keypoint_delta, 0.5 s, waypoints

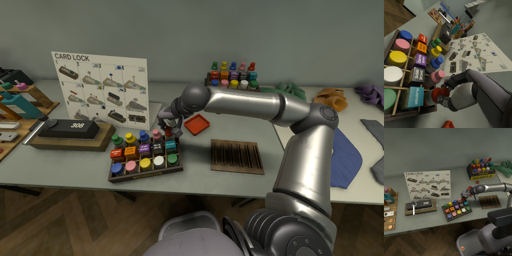R -87 382 297, -3 100 -1, -87 -2 50, 15, tips 13 25 104, 21 52 105, 5 53 105, -9 36 47. Base. Head -13 52. Camera 495, 0 78 62, 100 0 0

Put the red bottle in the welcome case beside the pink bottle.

R500508500487501507512501492t502518494i498490497m500492497r500500500 B500500500
